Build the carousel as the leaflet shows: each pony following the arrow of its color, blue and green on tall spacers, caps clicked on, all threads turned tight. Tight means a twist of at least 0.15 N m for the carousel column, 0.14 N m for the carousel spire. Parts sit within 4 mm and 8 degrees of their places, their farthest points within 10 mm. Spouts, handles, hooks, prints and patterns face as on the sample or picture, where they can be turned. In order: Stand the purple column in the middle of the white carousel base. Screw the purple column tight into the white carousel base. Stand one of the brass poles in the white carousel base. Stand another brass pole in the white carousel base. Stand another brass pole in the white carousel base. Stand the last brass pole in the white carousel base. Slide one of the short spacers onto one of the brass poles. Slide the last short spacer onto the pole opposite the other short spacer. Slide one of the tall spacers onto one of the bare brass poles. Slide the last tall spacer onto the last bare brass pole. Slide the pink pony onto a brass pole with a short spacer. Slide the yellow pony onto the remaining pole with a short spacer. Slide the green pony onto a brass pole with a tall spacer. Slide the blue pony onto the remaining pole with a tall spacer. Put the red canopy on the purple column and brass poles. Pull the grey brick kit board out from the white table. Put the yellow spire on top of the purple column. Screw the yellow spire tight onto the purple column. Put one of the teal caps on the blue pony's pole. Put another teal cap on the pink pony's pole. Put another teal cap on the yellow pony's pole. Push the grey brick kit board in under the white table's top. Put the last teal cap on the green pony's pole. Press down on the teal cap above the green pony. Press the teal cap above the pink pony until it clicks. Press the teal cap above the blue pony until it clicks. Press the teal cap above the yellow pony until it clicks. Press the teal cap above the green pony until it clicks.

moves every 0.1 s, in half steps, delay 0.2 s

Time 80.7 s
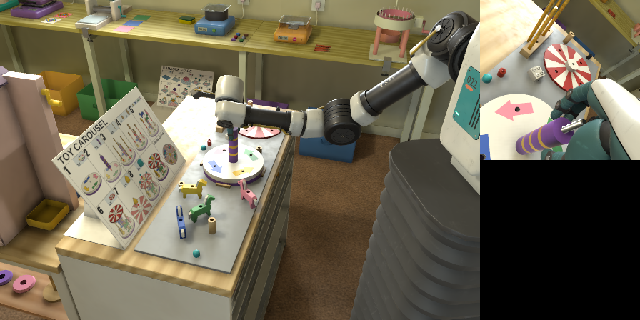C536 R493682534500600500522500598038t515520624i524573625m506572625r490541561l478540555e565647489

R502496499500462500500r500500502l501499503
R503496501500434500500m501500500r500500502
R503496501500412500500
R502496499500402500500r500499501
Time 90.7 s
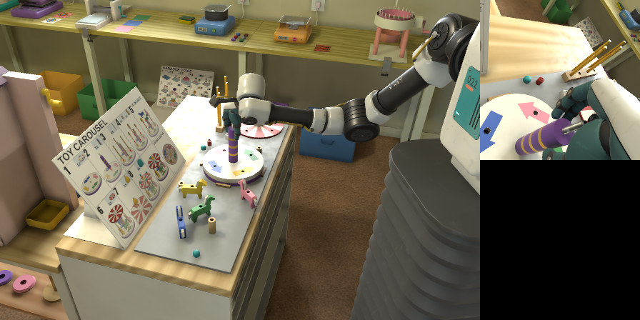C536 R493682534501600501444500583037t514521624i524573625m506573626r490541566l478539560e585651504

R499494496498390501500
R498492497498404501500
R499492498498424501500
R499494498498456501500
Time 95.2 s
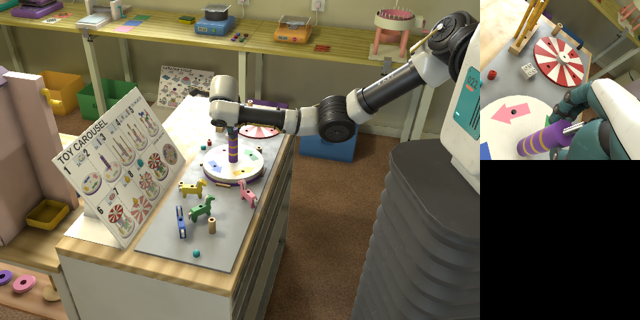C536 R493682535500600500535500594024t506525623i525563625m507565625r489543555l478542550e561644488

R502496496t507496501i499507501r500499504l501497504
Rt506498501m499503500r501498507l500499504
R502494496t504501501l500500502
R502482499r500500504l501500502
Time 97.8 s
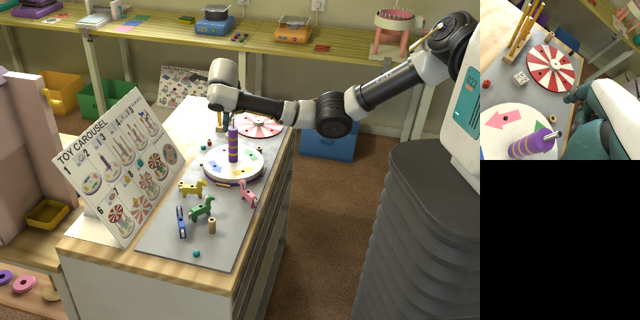C536 R493671534500600500536500593072t516488623i516606624m506544575r490540566l479539560e560642489

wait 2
R500488500500492500500t499513502i499486502
R498480504500484500500t499516502i499482502
R494472506500474500500t500514501i500484501
R493470507500468500500t500509500i500489500
R491472508501462502500t500508499i500489500
R492476510501462502500t500510500i500489500
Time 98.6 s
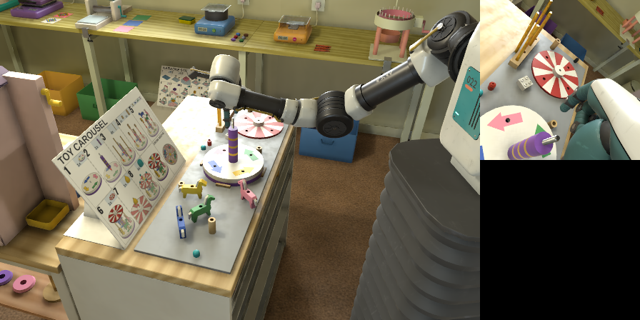C536 R491667535500600500523500597047t515504625i515588626m506544575r490540566l479539560e561642492

R492484510501462502500t500510500i500488500
R492492510501460502500t500511500i500488500
R491496508501460502500t500509500i500494500
R491496508501462502500t500509500i500494500
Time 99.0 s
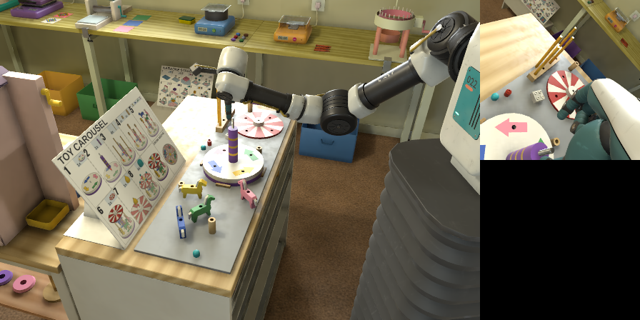C536 R489663538499600501495499600029t515515625i515574626m506544575r490540566l479539560e566644497

R489496509500462500500t500501499i500495499
R491496511501462502500t501510497i502485496m500500498r500501498l500500498
R491496508501462502500t500503499i500496499m500500499r500501500l500500499
R491496508501462502500t501514497i502489497m500500498r500501499l500500498
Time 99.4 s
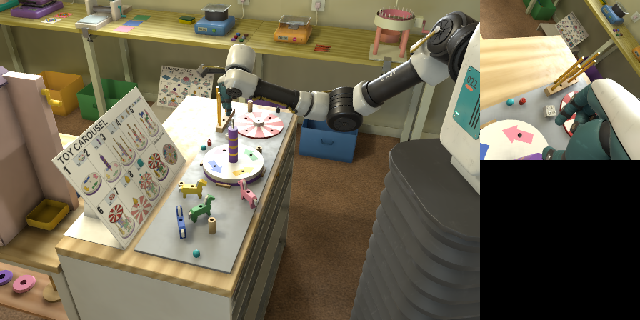C536 R487664540499600501467499594017t515523624i515566625m506544575r490540566l479539560e571644503

R492494510501462502500t500499501i499507502m500500501r500500501l500500501
R492496510501462502500t500504500i500498500m500500501l500501500
R489496509501462502500t499495502i498509502l500500501
R489496509500462500500
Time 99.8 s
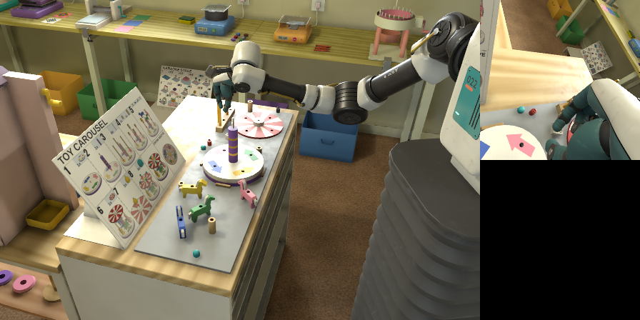C536 R485664543498600501442498582006t516531623i516560624m506544573r490541565l479539559e576642510

R491494511500460500500
R492496510501462502500
R491496508501462502500
R491496508501462502500
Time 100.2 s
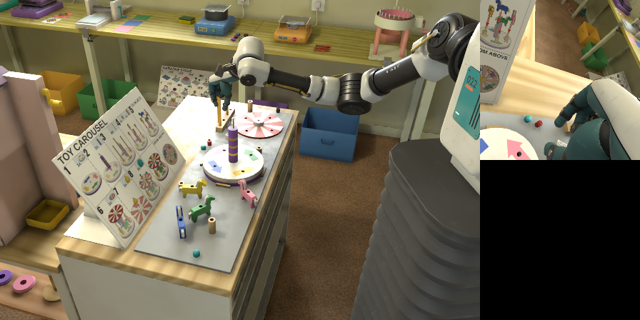C536 R482663545498600501421498562012t515528624i515566625m506544574r490540566l479539559e580638517

R489494509501462502500
R491496511501462502500
R491496508501464502500
R491496508501466502500
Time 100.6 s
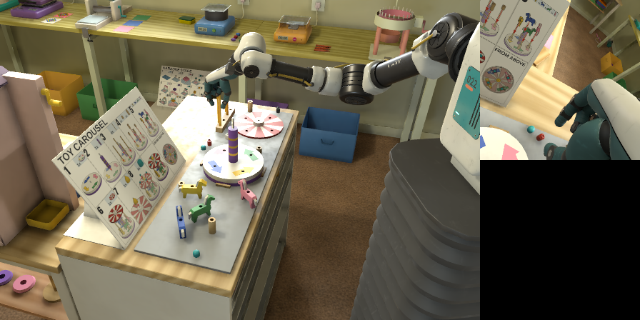C536 R480664548497600501408497538012t515527624i515566625m506544574r490540566l479539559e581633522

R493496504500472500500
R498496504500480500500
R500496500
hold
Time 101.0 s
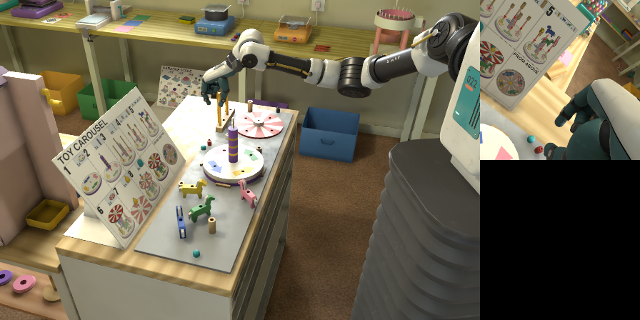C536 R478663550497600501401497516012t515527624i515566625m506544574r490540566l479539559e579630523

hold
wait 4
R502498496
hold
hold
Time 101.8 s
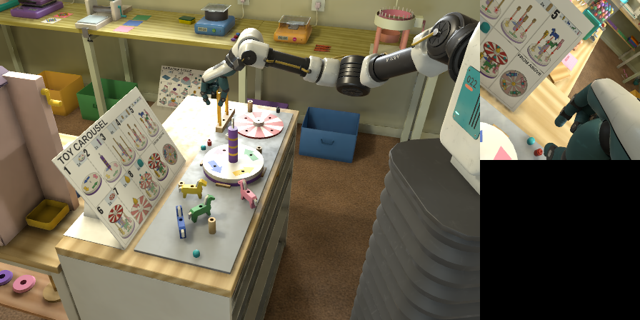C536 R478664550497600501401496514012t515527624i515566625m506544574r490540566l479539559e579630523

hold
B500498500
B499493500
B497486501
B495478501
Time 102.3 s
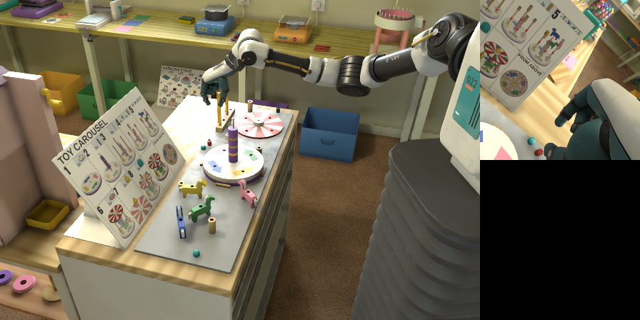C536 R478664550497600501401496514012t515527624i515566625m506544574r490540566l479539559e579630525

B494471502
B494466502
B493462502
B492459502
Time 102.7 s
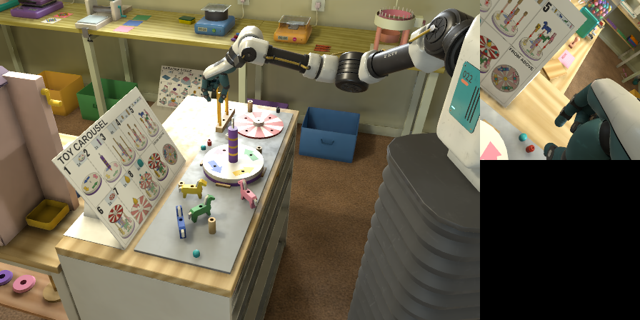C536 R478664559497600501401497513012t515527624i515566625m506544574r490540566l479539559e580630536

B492459502
B492460502
B492462502
B493465502
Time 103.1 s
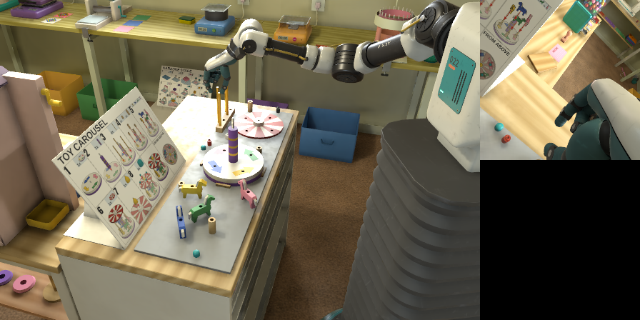C536 R478664576497600500401496513012t515527624i515566625m506544574r490540566l479539559e580630553

B494469502
B495475502
B497482501
B498490500
